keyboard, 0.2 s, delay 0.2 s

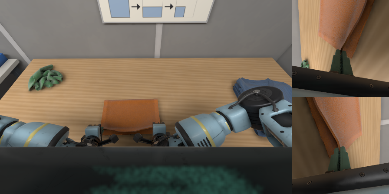R 48 584 275, -3 67 74, -1 -74 67, 3. L -205 585 265, -7 68 73, 2 73 -68, 2. Base. Head 0 52. Camera 1434, 0 79 62, 100 0 0

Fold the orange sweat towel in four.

R> d2 f6 s2 i1 L> f7 s3 x1
